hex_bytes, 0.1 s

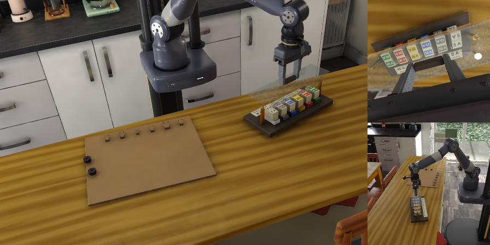R 298 662 1135, 0 100 -1, -84 -1 -55, 55. Base. Camera 823, -5 58 81, 100 9 0

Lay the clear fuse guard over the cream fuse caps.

8067C3867800800800968800800800
